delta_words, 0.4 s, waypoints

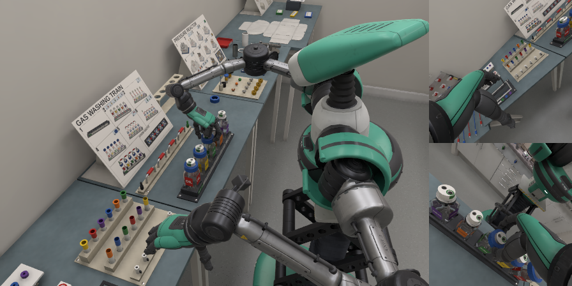R -41 775 1032, 1 100 -1, 98 -1 -21, 41, tips 15 20 124, 24 77 125, 6 76 125, -10 43 56, -22 42 51. L -74 609 414, 1 100 0, 86 -1 -50, 96, tips 15 12 123, 21 -106 124, 4 -106 125, -13 -107 122, -28 -104 102. Base. Camera 908, -1 62 79, 100 2 0

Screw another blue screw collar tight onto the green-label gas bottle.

R away 2 cw 47 close 14t502531491i498484497m500484496r500500500l501498501 L right 0 tipaway 0 B500500500
